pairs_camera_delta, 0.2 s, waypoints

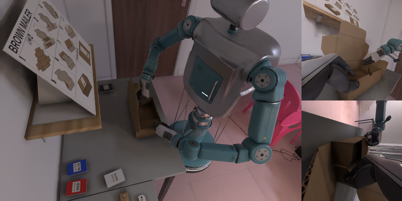R -94 5 1032, -72 60 34, 37 75 -55, 0, tips 20 38 124, 17 50 124, 7 45 63. L 45 117 923, -17 -27 95, 94 25 24, 9, tips 16 -29 123, 16 -61 123, 6 -45 68. Base. Camera 822, 9 -67 -73

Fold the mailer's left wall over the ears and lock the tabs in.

R: position x=-1 y=+2 z=+4 rotation rx=+0.2 ry=+0.3 rz=-0.1 thumb thumb_x=+8 thumb_y=+25 thumb_z=-11 index index_x=+6 index_y=-25 index_z=-14 middle middle_x=+0 middle_y=+0 middle_z=+0 | L: position x=-2 y=+7 z=+5 rotation rx=-7.9 ry=+0.4 rz=-3.8 grip=-9 thumb thumb_x=+0 thumb_y=-7 thumb_z=-1 index index_x=+0 index_y=+1 index_z=+0 middle middle_x=+0 middle_y=+0 middle_z=-2 | base forward=+0 left=+0 turn_left=+0.0
